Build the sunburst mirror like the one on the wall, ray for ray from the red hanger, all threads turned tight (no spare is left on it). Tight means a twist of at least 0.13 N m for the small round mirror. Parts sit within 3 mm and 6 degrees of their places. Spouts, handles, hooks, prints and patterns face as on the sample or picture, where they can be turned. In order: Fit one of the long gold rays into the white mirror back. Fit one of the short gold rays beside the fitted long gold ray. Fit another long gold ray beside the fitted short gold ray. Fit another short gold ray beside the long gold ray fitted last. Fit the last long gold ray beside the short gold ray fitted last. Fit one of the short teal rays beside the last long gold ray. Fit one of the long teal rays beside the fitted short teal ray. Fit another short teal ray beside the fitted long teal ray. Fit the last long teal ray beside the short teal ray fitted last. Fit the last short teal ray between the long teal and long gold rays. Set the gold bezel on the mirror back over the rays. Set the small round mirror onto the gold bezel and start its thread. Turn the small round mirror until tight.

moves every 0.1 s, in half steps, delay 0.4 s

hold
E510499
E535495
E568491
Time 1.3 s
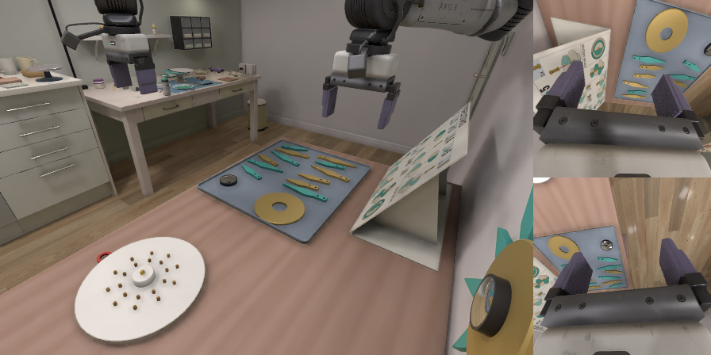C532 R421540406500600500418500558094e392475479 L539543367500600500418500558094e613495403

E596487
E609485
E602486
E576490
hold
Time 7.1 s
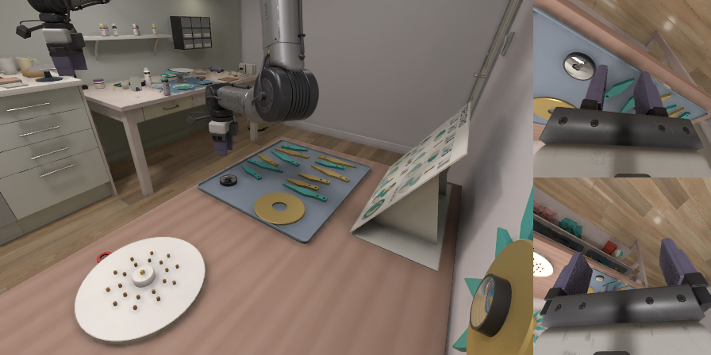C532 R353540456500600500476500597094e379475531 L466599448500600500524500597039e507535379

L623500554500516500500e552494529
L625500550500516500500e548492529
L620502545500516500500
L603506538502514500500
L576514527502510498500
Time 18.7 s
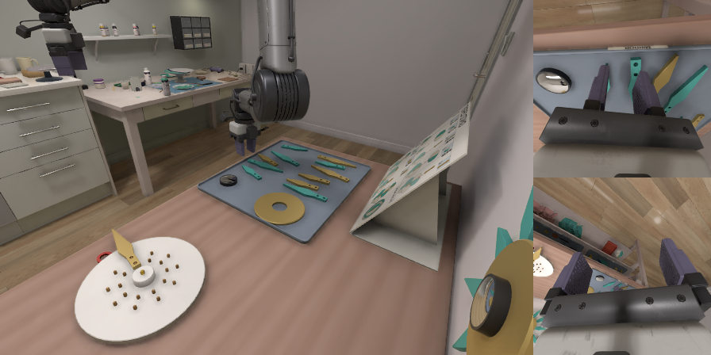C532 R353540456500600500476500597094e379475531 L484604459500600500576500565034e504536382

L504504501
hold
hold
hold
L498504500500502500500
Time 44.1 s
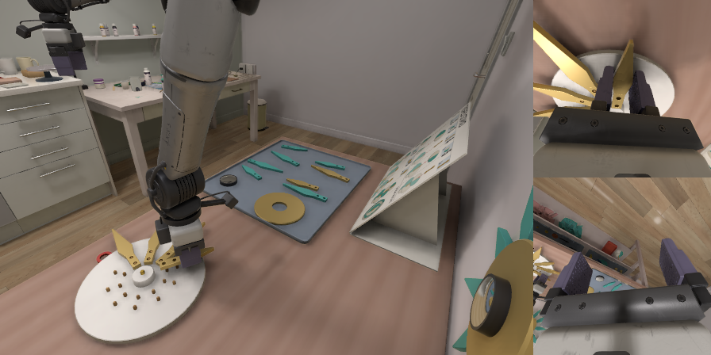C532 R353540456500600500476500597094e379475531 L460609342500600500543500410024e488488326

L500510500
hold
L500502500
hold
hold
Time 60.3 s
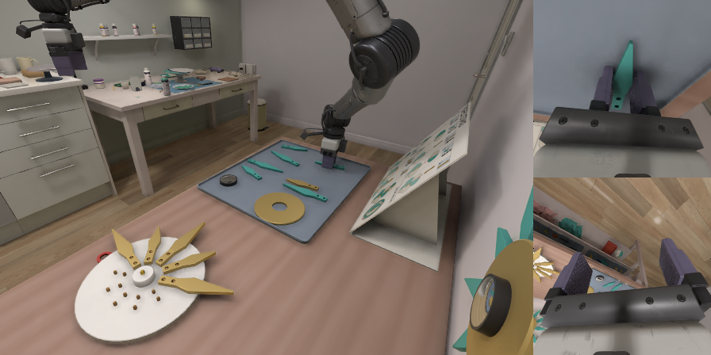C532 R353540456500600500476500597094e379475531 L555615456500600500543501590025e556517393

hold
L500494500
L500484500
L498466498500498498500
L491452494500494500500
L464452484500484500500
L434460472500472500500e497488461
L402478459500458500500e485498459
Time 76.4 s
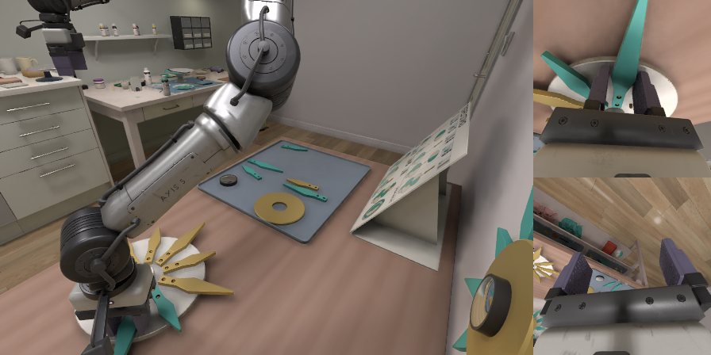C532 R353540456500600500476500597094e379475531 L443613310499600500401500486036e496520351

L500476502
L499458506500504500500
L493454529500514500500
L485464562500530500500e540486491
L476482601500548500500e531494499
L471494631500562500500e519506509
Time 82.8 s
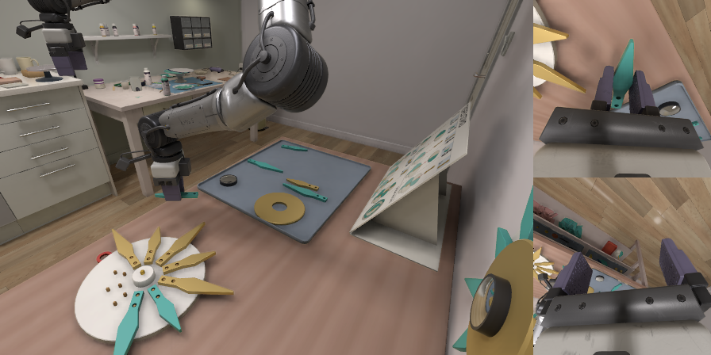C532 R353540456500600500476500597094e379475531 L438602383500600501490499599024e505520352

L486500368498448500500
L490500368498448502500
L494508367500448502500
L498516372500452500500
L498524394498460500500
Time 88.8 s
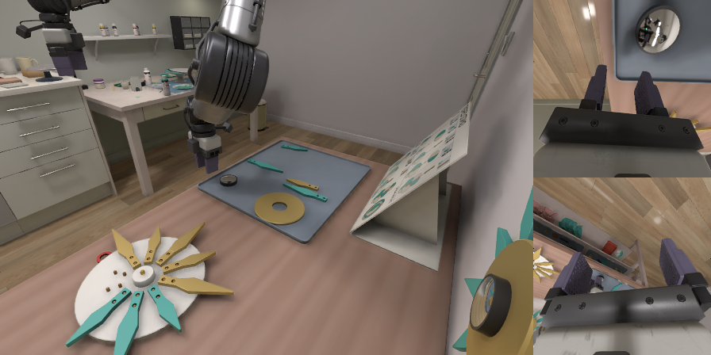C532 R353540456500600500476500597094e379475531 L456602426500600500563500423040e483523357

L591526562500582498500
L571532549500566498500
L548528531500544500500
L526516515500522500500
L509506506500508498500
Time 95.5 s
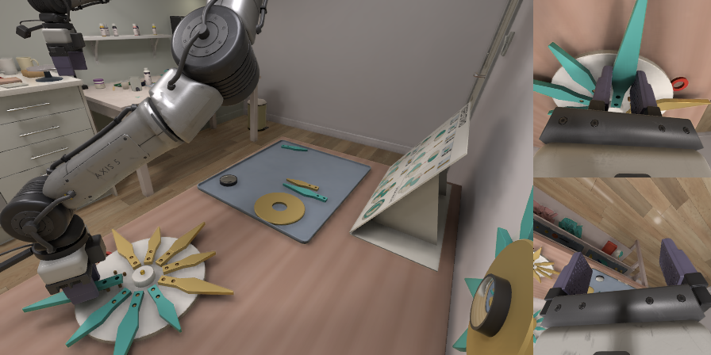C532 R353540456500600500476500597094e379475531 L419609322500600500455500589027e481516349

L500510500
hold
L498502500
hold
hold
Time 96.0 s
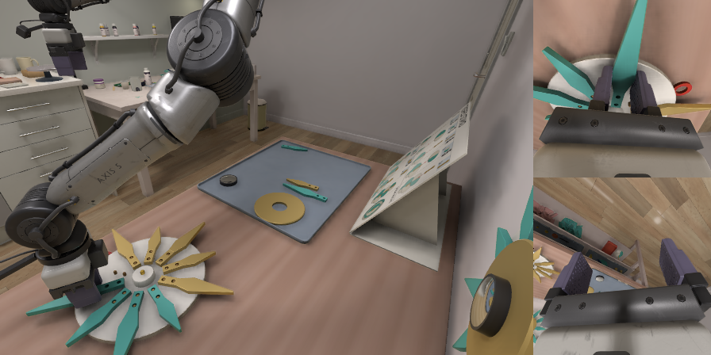C532 R353540456500600500476500597094e379475531 L420612322500600500455500589027e479517351

L500502502500500500510
hold
hold
hold
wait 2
L500498498
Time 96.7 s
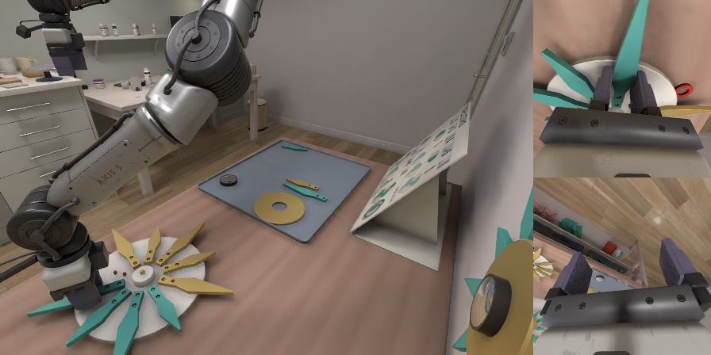C532 R353540456500600500476500597094e379475531 L420613322500600500455500590027e478517351

L500492498
L500482500
L501464504500504500500
L501452516500508500500
L506458546500524500500e546482471
L508474583500542500497e542488479
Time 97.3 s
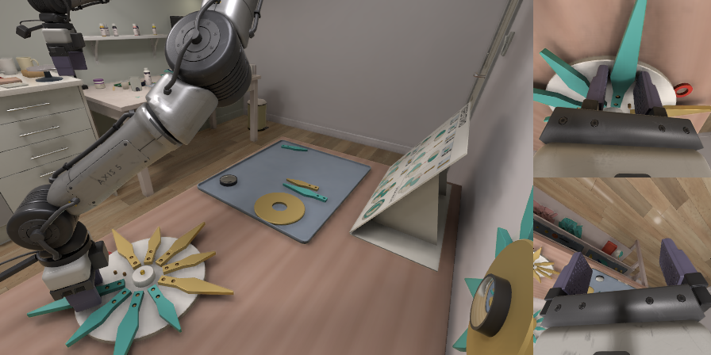C532 R353540456500600500476500597094e379475531 L419612322500600500455500590037e478517351

L512488618502558500500
L516498641502570500500
L519502647500576498500
L519502649500578498500
L524500646502578500500
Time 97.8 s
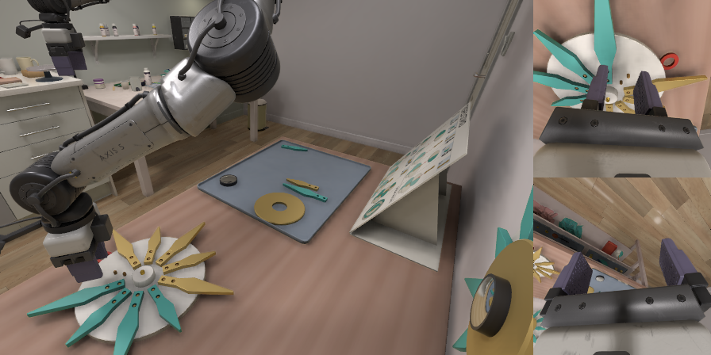C532 R353540456500600500476500597094e379475531 L420602332500600499472501596037e489513344

L530500643502578500500
L535502638500576500500
L537502638500576500500
L544500633500576498500
L551500629500576498500
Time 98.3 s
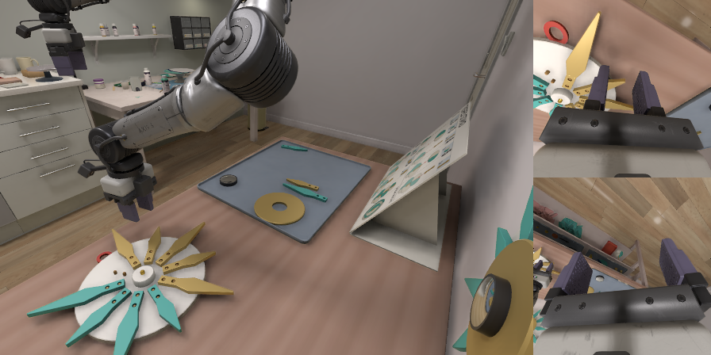C532 R353540456500600500476500597094e379475531 L426602372500600500542500591034e493516347

L558500622500576500500
L565500619502578500500
L571500616502576498500
L578500611500576500500
L587500606500576500500
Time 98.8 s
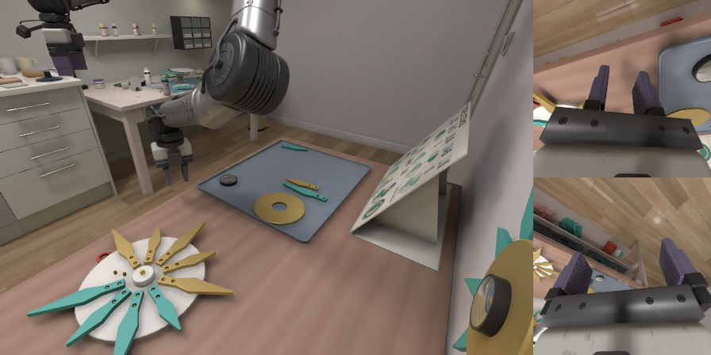C532 R353540456500600500476500597094e379475531 L437602409500600499592500539034e490523356

L592500601500576500500
L599500598500578500500
L603502597500576498500e485524564
L610502592500576498500
L613500586500576500500
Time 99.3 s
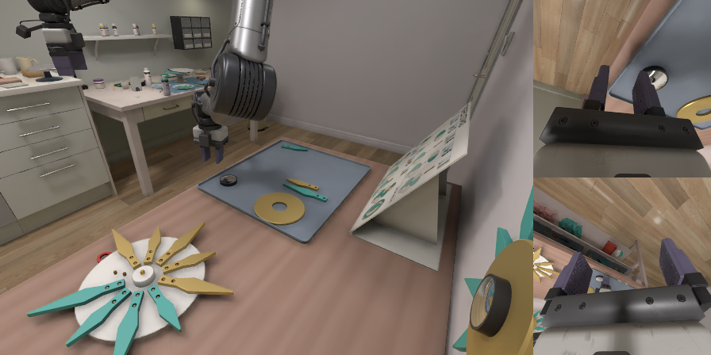C532 R353540456500600500476500597094e379475531 L458602440500600500594500466034e487530368

L622500584500576500500
L624502584500576498500
L624510582500576498500
L623518576500574500500
L605528563500562500500
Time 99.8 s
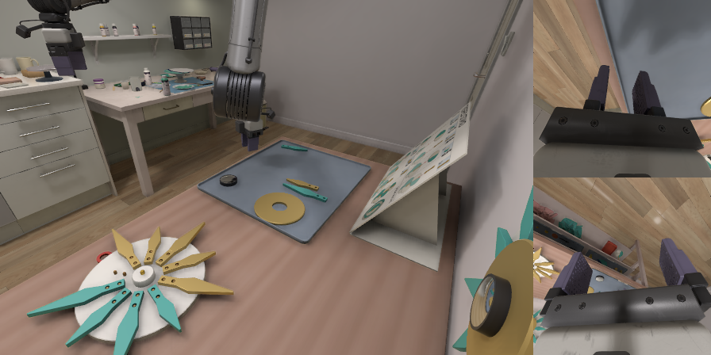C532 R353540456500600500476500597094e379475531 L487602466499600500547500412034e485537387

L579532548500546498500e547500567
L546524526500528498500e543498536
L523512510500512498500
hold
hold
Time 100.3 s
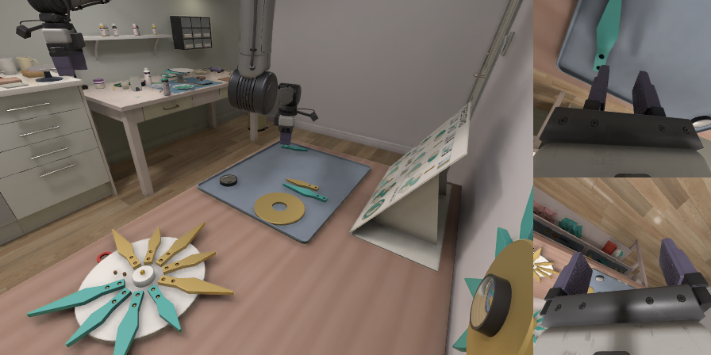C532 R353540456500600500476500597094e379475531 L520606487499600500479500402034e491540414

hold
L500506500
L500510500
L502516500
L500520500
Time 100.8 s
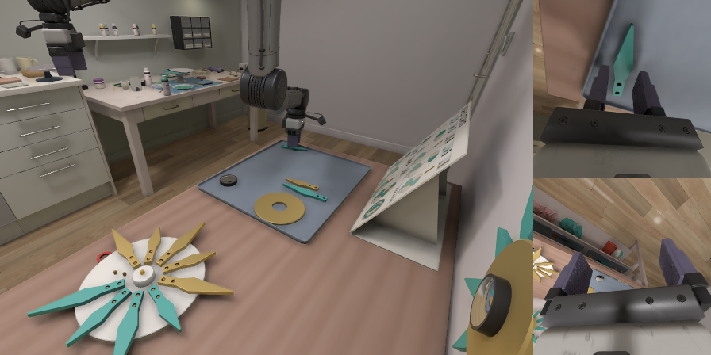C532 R353540456500600500476500597094e379475531 L526610491500600500466500406034e496540419

L500518500
L500512500e513500498
Le513502496
hold
hold
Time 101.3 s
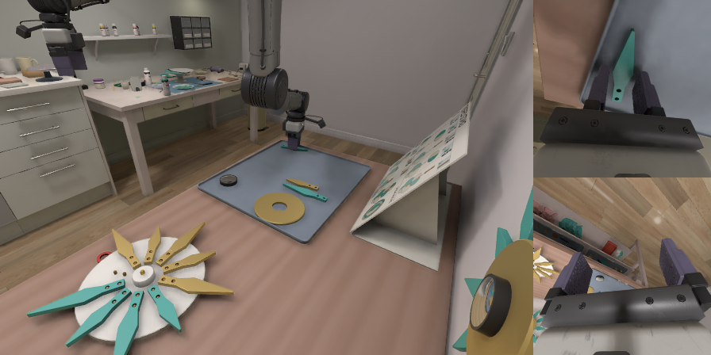C532 R353540456500600500476500597094e379475531 L526613491500600500467500406034e497540420

L500500500500500500466
hold
L500500500
hold
hold
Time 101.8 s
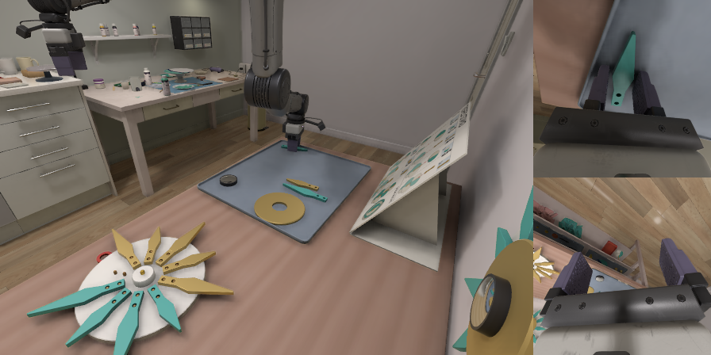C532 R353540456500600500476500597094e379475531 L526615491500600500467500406034e499540419

hold
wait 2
L500494500
L500484500
L496466497500498500500
L489452492500494500500
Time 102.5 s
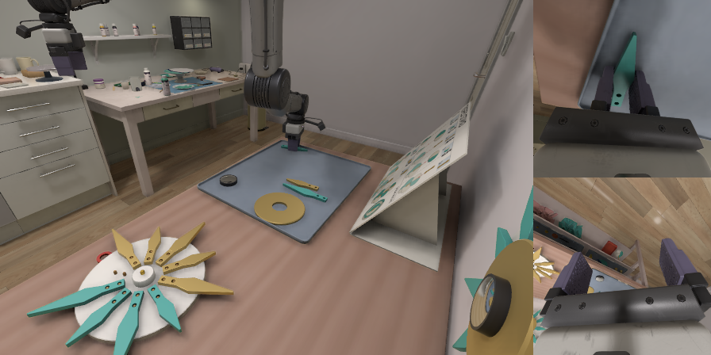C532 R353540456500600500476500597094e379475531 L526615491500600500467500406024e499540420

L467452480500484500500
L441460465500470502500
L412478446498452502500
L392494433498440500500
L381500425500436500500
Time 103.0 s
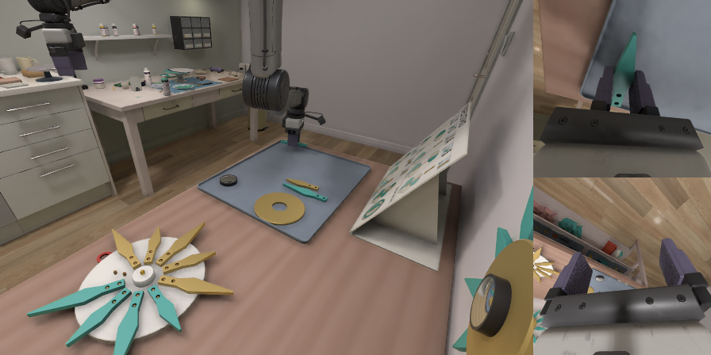C532 R353540456500600500476500597094e379475531 L525608490500600500469500405024e497541416

L382500421500434502500
L384500419500434502500
L388502418500434500500
L393502415500434500500
L397500413500434500500
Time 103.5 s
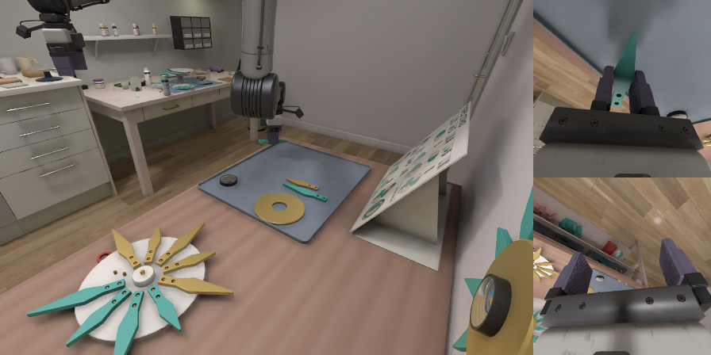C532 R353540456500600500476500597094e379475531 L501602476500600500514500401024e491540396

L404500410500434502500
L407500405500434502500
L414500400500434500500
L418500399500436500500
L425500394500436500500
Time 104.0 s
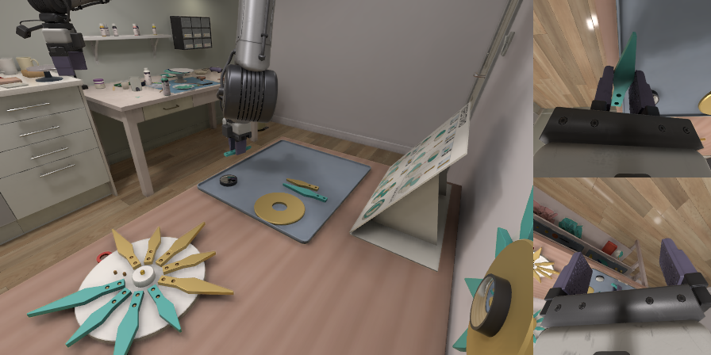C532 R353540456500600500476500597094e379475531 L471602453500600500570500429024e489534376

L432500391500434500500
L438500386498434500500
L441500382498434500500
L448500377500434502500
L453500374500436502500
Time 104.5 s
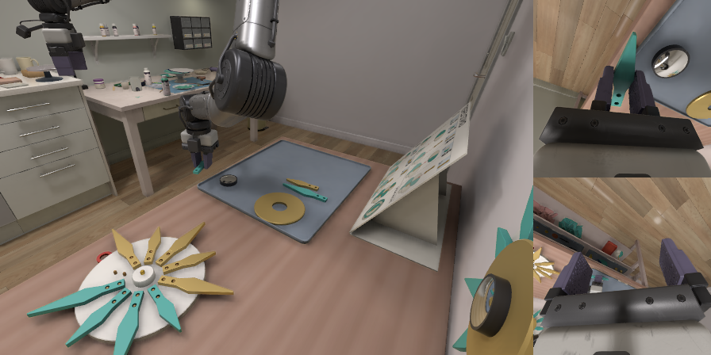C532 R353540456500600500476500597094e379475531 L447602425500600501599500483024e491527362

L459502371500436500500
L460500369500434500500
L464500366500434500500
L468502365498434500500
L472508365498436500500
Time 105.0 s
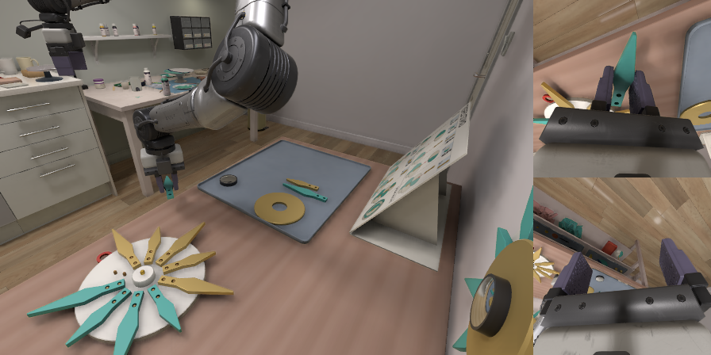C532 R353540456500600500476500597094e379475531 L432602392500600500589500545024e494520352

L474518370500438502500
L480526391500450500500
L486530418498462500500
L489522456498478500500
L497512483498492500500
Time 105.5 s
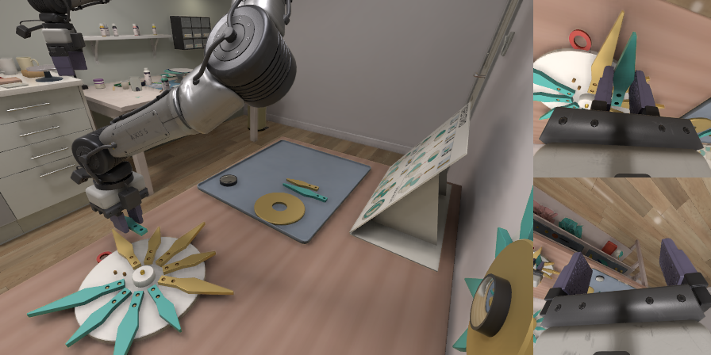C532 R353540456500600500476500597094e379475531 L422603355500600500545500589024e492515346

L499506496
L500504500500500500500
hold
hold
hold
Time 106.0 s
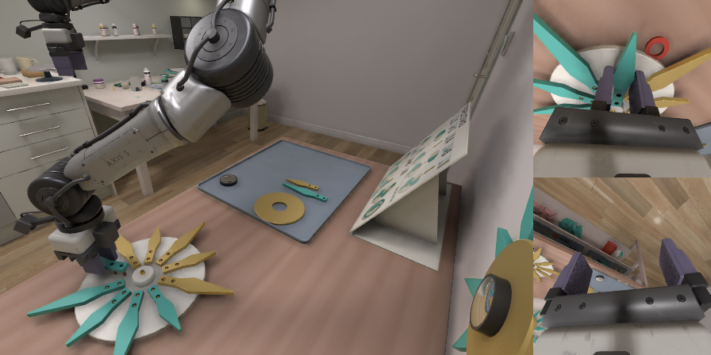C532 R353540456500600500476500597094e379475531 L419609336500600500515500599024e485517349

L500504502
L500508502
L500512502
L500514502
L500514502
L500510500
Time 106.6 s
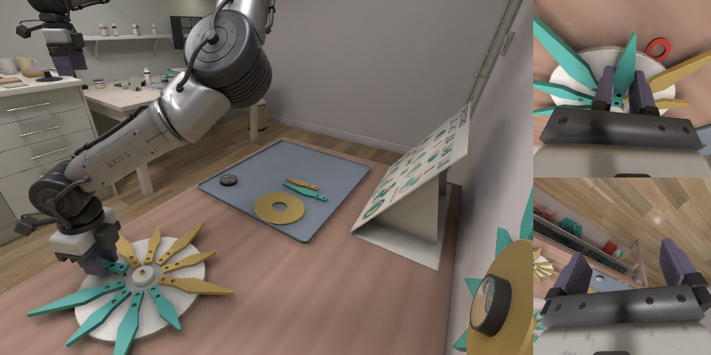C532 R353540456500600500476500597094e379475531 L419610336500600500515500599024e485517349

L500506500
L500502500
hold
hold
L500502500500500500510
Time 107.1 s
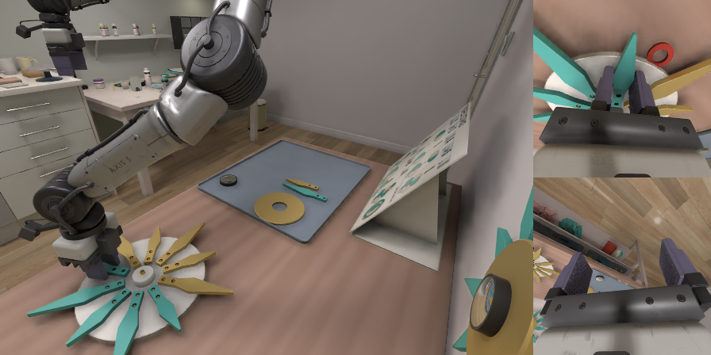C532 R353540456500600500476500597094e379475531 L419613336500600500516500599024e483518351

L500502500500500500508
hold
hold
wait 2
L500496500
L500490500
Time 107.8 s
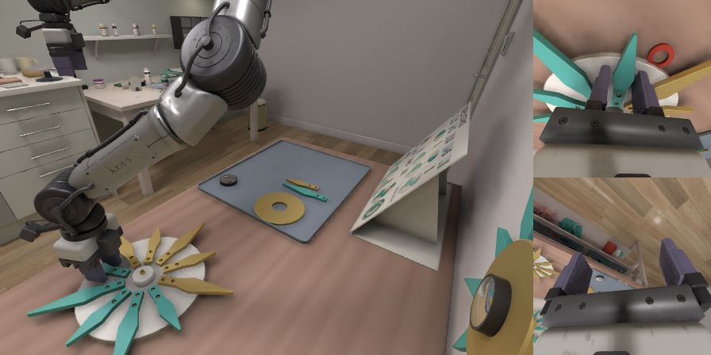C532 R353540456500600500476500597094e379475531 L419613336500600500516500599032e483519351

L502476500
L506458503
L523452510501496496500
L549462521499492492500e548474468
L577478536500490486526e557476473
L601492548501486482500
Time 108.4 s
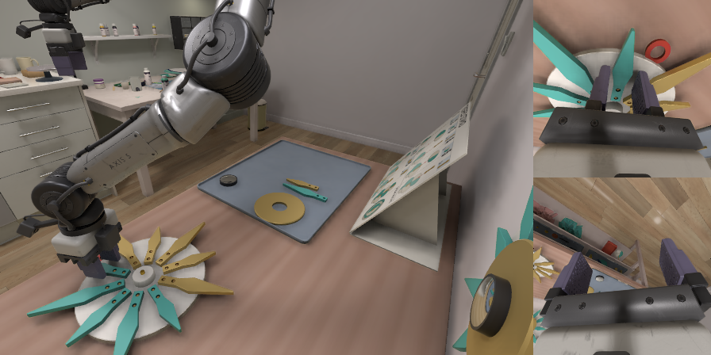C532 R353540456500600500476500597094e379475531 L419609336500600500516500599032e485518350

L618498557502484478500
L624500560502484478500
L622500558502484478500
L624500560504482476500
L624500560504482476500
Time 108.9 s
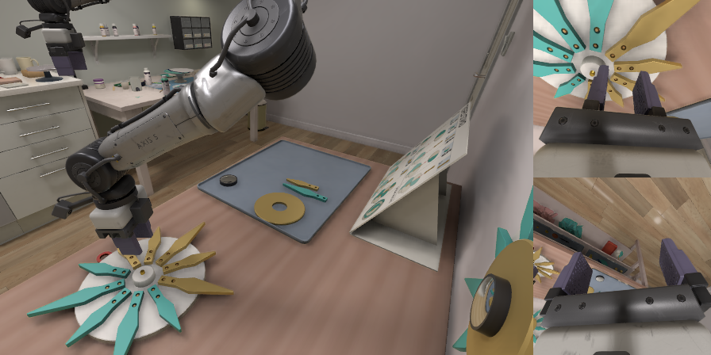C532 R353540456500600500476500597094e379475531 L438602345512599500506499600040e499512343

L622500560506482479500
L622500560506482479500
L622500560506482479500
L621502561506484479500
L620506559508484479500
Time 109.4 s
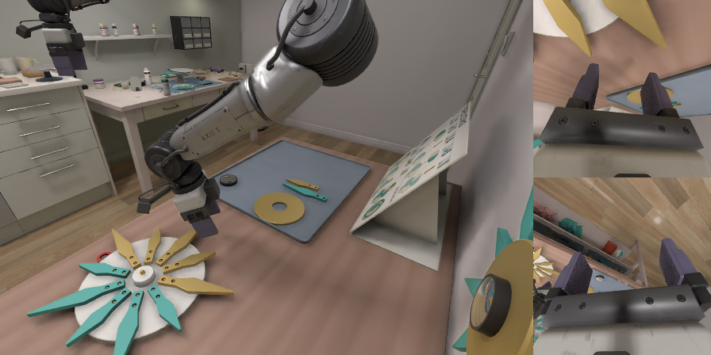C532 R353540456500600500476500597094e379475531 L472602362532595506489497599058e517507341

L607514553507484481500
L584524543505486485500
L556524530504492490500
L528516515503496494500
L510508504
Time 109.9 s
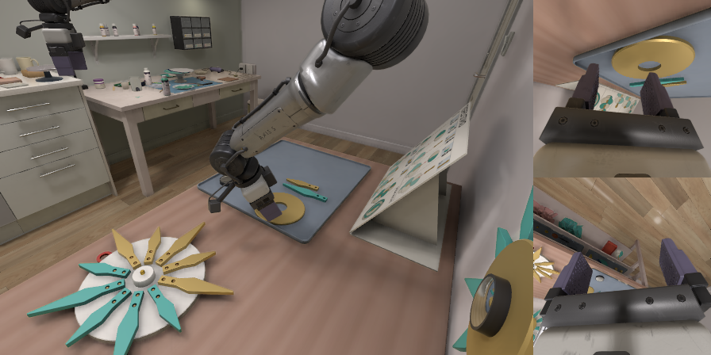C532 R353540456500600500476500597094e379475531 L505603378547586518472495596058e531503343

hold
hold
hold
L498502498
L499506496
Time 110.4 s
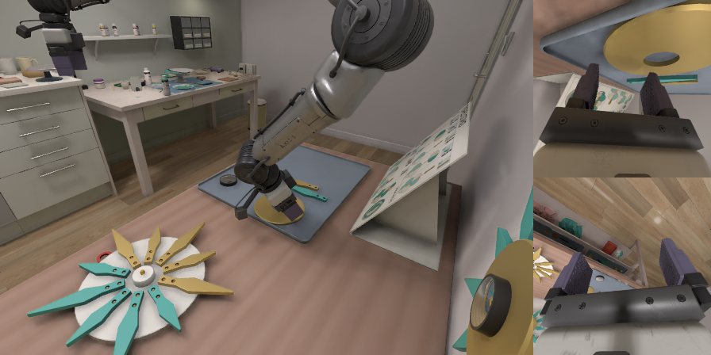C532 R353540456500600500476500597094e379475531 L516607383552582523467495594058e535505347

L498510498
L500514500
L500516500
L500516500
L498512500
L500508500
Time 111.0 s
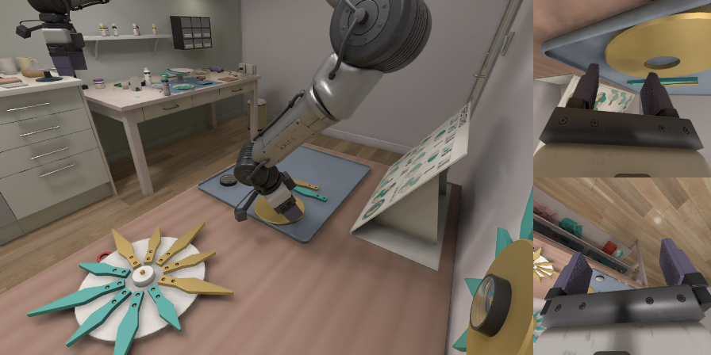C532 R353540456500600500476500597094e379475531 L516608383552582523467495594058e535505348

hold
L500500500
L500500500500500500460
L500500500500500500460
L500500500500500500460
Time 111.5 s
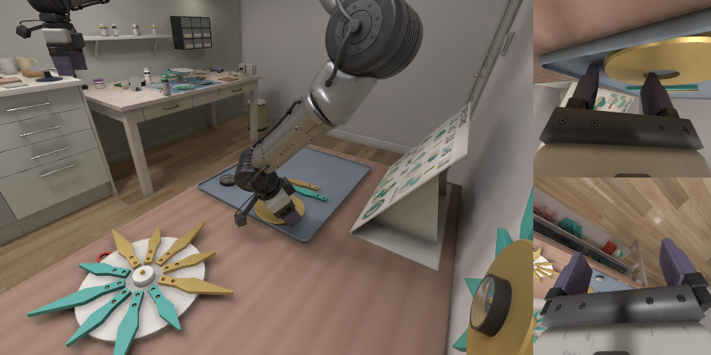C532 R353540456500600500476500597094e379475531 L515612383552582523467495594058e534508350

hold
L500500500500500500460
L500500500500500500490
L500500500500500500490
L500500500500500500490
hold
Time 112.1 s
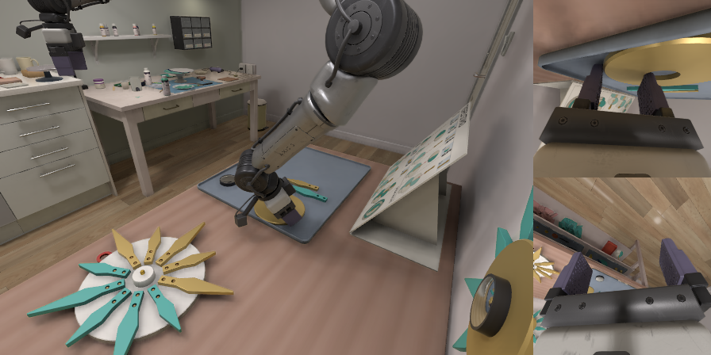C532 R353540456500600500476500597094e379475531 L516612383552582523467495594049e534508350

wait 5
L500494500
L500484500
L498468498
L493454493500502500500
L475454479500508500500
L455462464500512500500
L430478445500518500500
L413492428500524500500
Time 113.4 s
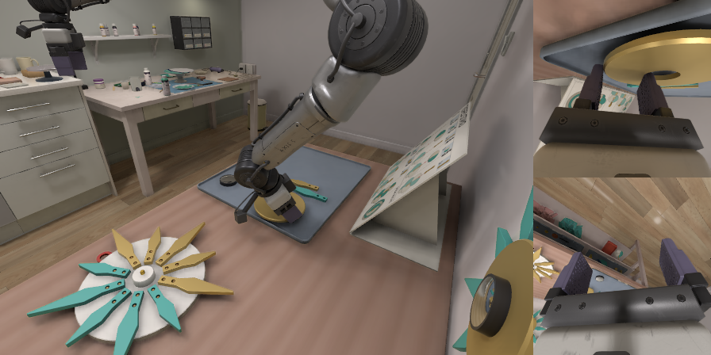C532 R353540456500600500476500597094e379475531 L515608383552582523467495594048e535505348

L404500423500528500500
L402500420500528500500
L400500420500528500500
L399500418500528500500
L400500420500528500500
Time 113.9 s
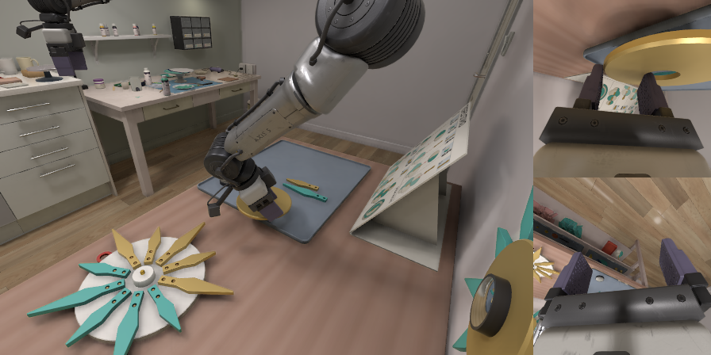C532 R353540456500600500476500597094e379475531 L501600371554583515480495598048e527502341

L400500418500528500500
L400500418498528500500
L400500420498530502500
L402500422500528502500
L405502425500526500500
